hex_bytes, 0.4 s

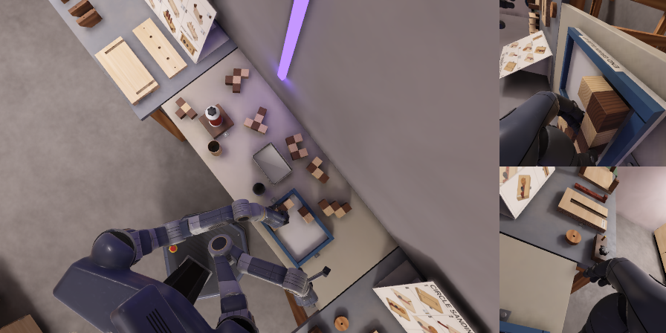R 216 1294 -324, 6 99 15, 43 12 -89, 96, tips 15 -12 123, 21 106 124, 4 106 125, -13 107 122, -28 104 102. L 131 1403 -53, 49 76 44, -61 -7 79, 28, tips 15 -25 124, 23 -68 125, 6 -68 125, -10 -43 56, -22 -42 51. Base. Camera 1457, 0 100 9, 100 0 0

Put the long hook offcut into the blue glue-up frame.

800800800800800800000800800800800800800800800800800800800800800800882828851800800800DCC800800800800800800800800800800800800800800800800800800
